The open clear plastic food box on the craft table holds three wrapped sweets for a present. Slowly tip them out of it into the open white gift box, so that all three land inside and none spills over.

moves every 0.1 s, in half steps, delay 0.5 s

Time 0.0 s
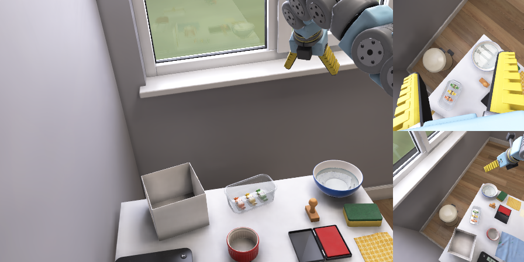C532 R566607485523588542586502450092e575564407

hold
B504500502
B513500508
B526500516
B539500523
B549499529
B556497534
B560496536
B561495537
B559493536
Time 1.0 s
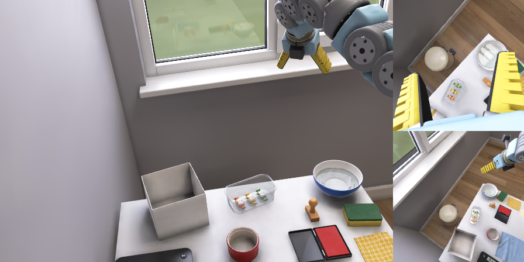C532 R560608489521588543588502453092e572564410

B555491533
B547491529
B537492524
B526494517
B514497508
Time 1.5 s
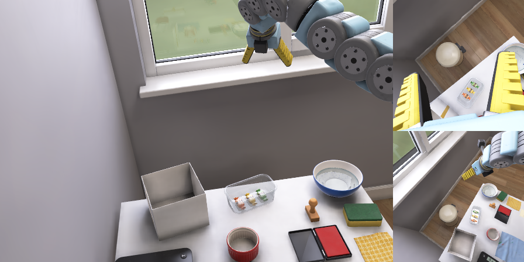C532 R535607506515588546594502466092e558564431

hold
hold
hold
hold
hold
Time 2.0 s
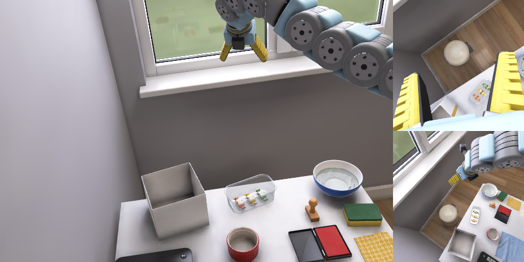C532 R523607515511588547596502474092e552564441

R498500508502504503500
R497498517506506508500
R494496531508512516500
R491496540512516521500
R487496549514518524500
R485498549515518526500
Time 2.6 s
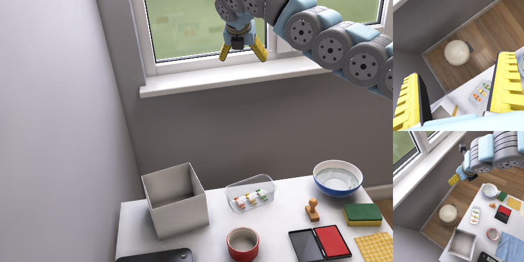C532 R523607514511588547596502474092e552564441

R485498546514516529500
R484500544516514530500
R483502543514514532500
R480506538513512534500
R479512533513510534500
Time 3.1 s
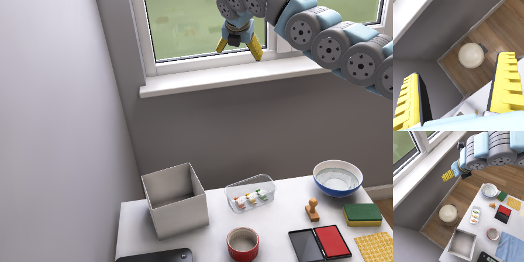C532 R521607523504585553591519463092e553565446

R478518524511508534500
R481524515506506530500e542618549
R486526507505504526500e548620550
R478538500503500527500e557620556
R475556488499498527500e565614558
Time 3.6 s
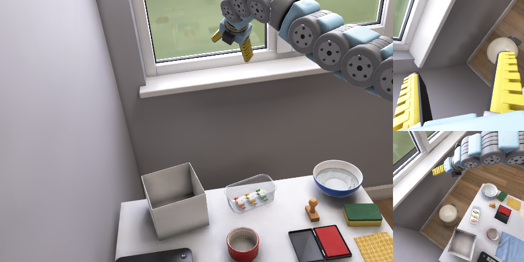C532 R516607535490577563575548454092e557570450

R477566479496496527500e572606558
R481572474493494526500e577594557
R486576471489494524500e578586559
R493580464487496523500e575576551
R499578462483496521500e567562542
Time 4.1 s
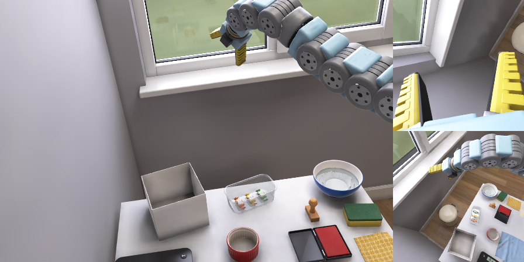C532 R513611540476569568557567452092e566590458

R500576457481494518500e564550532
R508578454479494516500e562548528
R511582445478496514500
R515580444477496513500
R518578440473496511500
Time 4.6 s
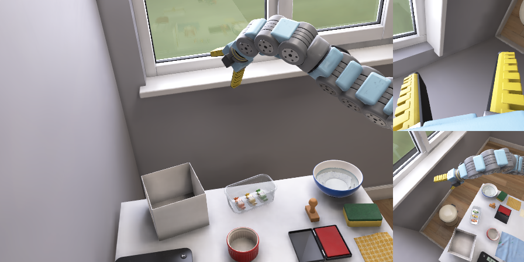C532 R510627534462567564544574449092e580607469

R520576436472498509500
R525576433474498508460
R527572429474498508460e539568491
R532572428472498504460
R529566425470498506461
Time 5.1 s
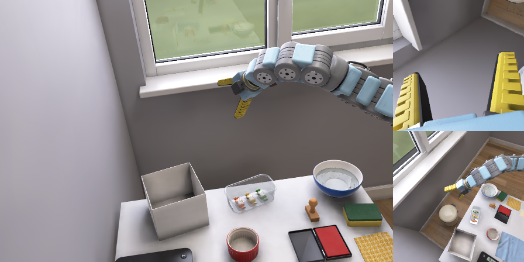C532 R512648520451571551535569437092e596621475

R529564425472500504500
R535560423471500503500
R534554422469500501500
R534552422469500501500
R534546425472500502500
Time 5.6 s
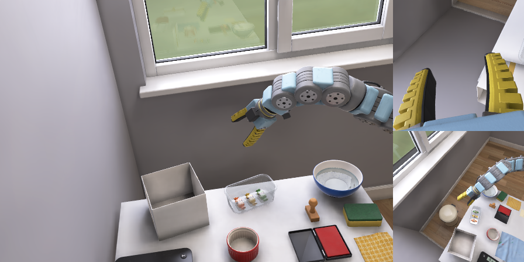C532 R519668502445577533531555422061e608637474

R529534435477502501500
R523526451483502499500
R517518467487500499500
R509510482
Re502498503
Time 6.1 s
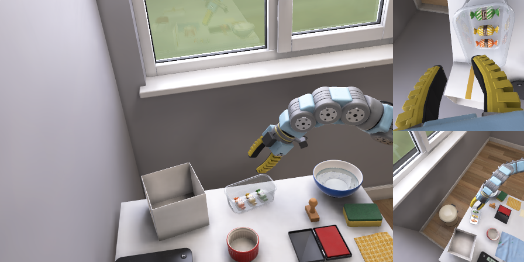C532 R528684481444582512529533410041e619650467

R499500498497500499500
hold
hold
R495512496
R490526492
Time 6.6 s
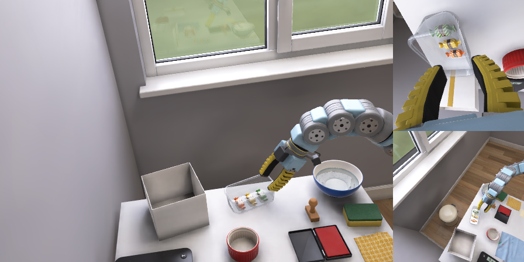C532 R534690469443582501528521406041e625656461

R484536491
R483540492
R484540494
R486536497
R488530501
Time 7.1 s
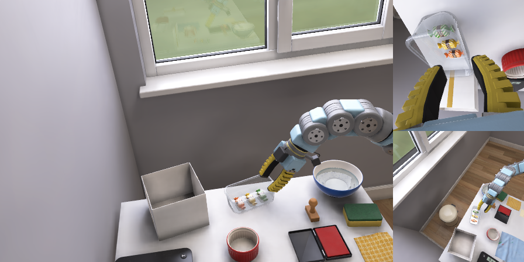C532 R533692468444583500528519406041e624657461

R490522499
R493516497
R496510498
hold
hold
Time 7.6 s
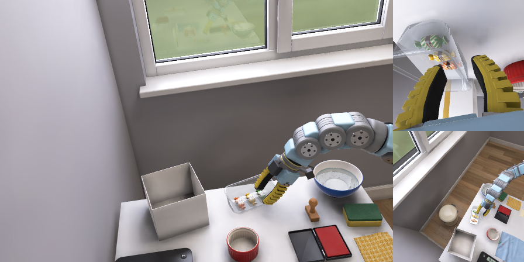C532 R529703467444583500528519406041e621661459

R498500501500500500460
R500500500500500500460
R500500500500500500462
hold
hold
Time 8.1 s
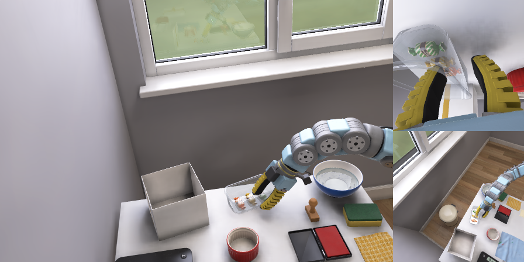C532 R528706466444583500528519406041e620662458

hold
hold
hold
R500490500
R500476500
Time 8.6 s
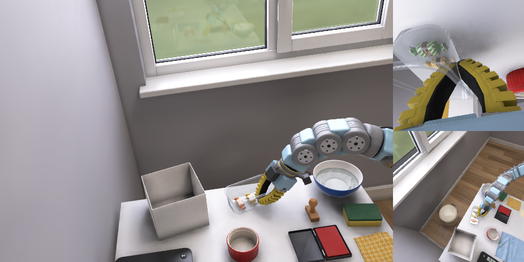C532 R528706466444583500528519406001e620662458

R498454501
R498434501
R497416499500500500500
R497408499e483458521
R497404502500498500500e476454526
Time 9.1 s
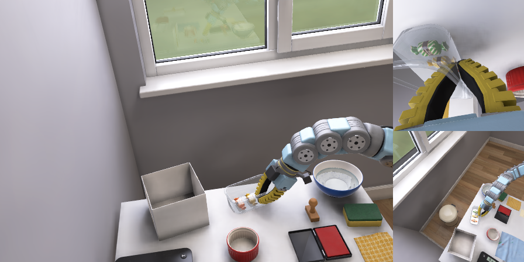C532 R528705466444583500528519406001e620662458

R492410510499494498500e467454527
R470424520499484498500e452452537
R445442532500474500500
R428460541500470500500
R422474542501472502500
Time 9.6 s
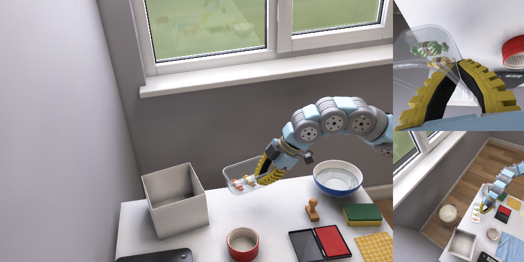C532 R528684466443582501527520406000e618654461

R420482542504476502500
R421486541506480501500
R418486540509482499500
R418486540513482498500
R420484539521482498500e406444486
